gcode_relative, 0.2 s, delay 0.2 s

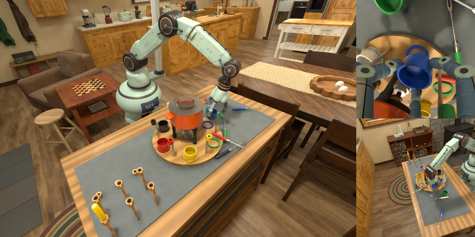R 522 115 110, -19 -20 -96, 95 -27 -14, 52, tips 0 -34 146, 30 17 147, -29 17 146. Base. Camera 973 -476 639, -62 49 -61, 65 75 -6

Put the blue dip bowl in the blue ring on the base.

G91 G1 X-1.4 Y-2.0 Z-3.1 A0.0 B0.0 C0.0 S37.3
